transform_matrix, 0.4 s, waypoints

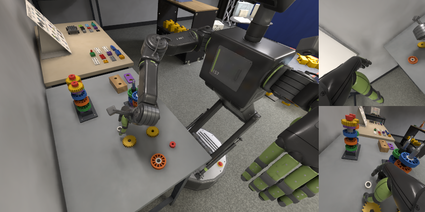R 570 -87 39, 38 -13 -91, -33 -94 0, 37, tips 15 11 124, 15 83 126, 7 43 74, -10 40 66, -21 38 60. L 417 326 309, 0 0 -100, -100 0 0, 96, tips 15 12 123, 21 -106 124, 4 -106 125, -13 -107 122, -28 -104 102. Base. Camera 669 310 565, -42 -57 -71, -84 53 7
right matrix: 0.864 -0.328 0.383 0.570 -0.300 -0.945 -0.134 -0.087 0.406 0.001 -0.914 0.039; gripper: 0.037; thumb: 0.015 0.011 0.124; index: 0.015 0.083 0.126; middle: 0.007 0.043 0.074; ring: -0.010 0.040 0.066; little: -0.021 0.038 0.060
left matrix: -0.001 -1.000 -0.003 0.417 -1.000 0.001 -0.003 0.326 0.003 0.003 -1.000 0.309; gripper: 0.096; thumb: 0.015 0.012 0.123; index: 0.021 -0.106 0.124; middle: 0.004 -0.106 0.125; ring: -0.013 -0.107 0.122; little: -0.028 -0.104 0.102
base: 0.000 0.000 0.000

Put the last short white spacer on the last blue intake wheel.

right matrix: 0.863 -0.328 0.385 0.574 -0.299 -0.945 -0.135 -0.088 0.408 0.001 -0.913 0.018; gripper: 0.025; thumb: 0.015 0.018 0.124; index: 0.015 0.074 0.126; middle: 0.007 0.044 0.075; ring: -0.011 0.040 0.066; little: -0.021 0.039 0.060
left matrix: -0.001 -1.000 -0.004 0.418 -1.000 0.001 -0.003 0.326 0.003 0.004 -1.000 0.309
